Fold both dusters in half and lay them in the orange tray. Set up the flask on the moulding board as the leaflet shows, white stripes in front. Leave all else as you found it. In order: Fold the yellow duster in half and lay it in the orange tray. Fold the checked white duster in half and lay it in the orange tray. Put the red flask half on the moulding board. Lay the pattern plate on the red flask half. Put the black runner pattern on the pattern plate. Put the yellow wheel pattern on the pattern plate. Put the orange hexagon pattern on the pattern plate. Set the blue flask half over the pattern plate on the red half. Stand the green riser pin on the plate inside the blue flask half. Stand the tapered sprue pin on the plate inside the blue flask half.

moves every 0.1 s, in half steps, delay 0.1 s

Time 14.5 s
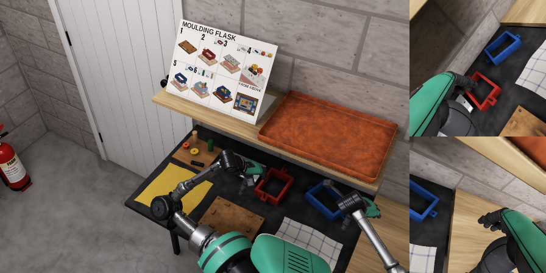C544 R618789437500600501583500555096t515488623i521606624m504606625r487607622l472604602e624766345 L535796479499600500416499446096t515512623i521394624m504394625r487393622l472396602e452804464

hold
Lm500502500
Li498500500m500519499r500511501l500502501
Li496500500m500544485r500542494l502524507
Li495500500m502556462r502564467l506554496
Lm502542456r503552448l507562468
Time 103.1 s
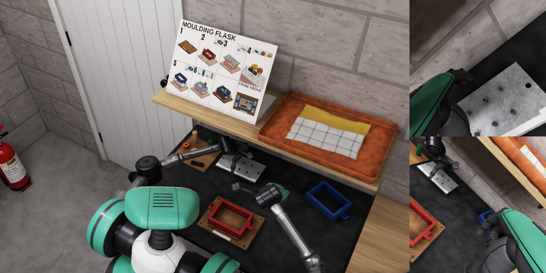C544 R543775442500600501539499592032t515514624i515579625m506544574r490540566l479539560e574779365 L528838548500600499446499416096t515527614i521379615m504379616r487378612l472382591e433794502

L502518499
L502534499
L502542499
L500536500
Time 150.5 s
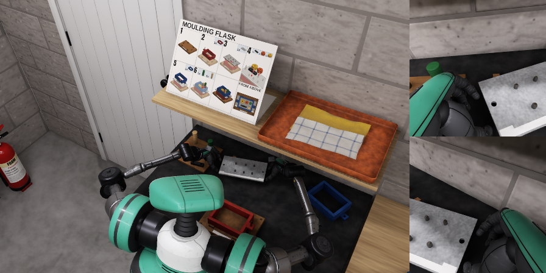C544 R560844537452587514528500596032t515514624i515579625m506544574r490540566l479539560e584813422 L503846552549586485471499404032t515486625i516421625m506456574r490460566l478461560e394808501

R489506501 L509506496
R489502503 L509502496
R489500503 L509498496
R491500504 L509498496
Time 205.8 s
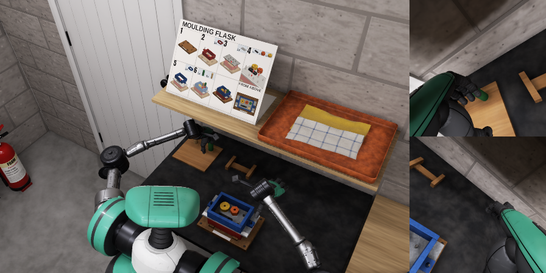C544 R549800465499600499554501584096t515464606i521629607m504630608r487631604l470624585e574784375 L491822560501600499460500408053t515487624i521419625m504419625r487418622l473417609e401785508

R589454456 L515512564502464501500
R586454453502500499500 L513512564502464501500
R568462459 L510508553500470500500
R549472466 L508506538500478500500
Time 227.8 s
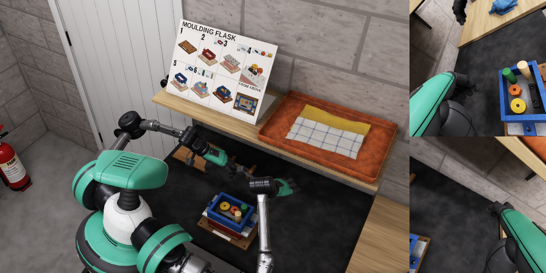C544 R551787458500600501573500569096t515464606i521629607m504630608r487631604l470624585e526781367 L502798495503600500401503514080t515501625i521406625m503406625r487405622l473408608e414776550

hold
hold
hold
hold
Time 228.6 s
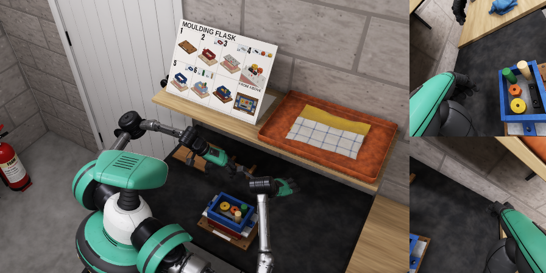C544 R551787458500600501573500569096t515464606i521629607m504630608r487631604l470624585e526781367 L502798495503600500401503514080t515501625i521406625m503406625r487405622l473408608e414776550

done
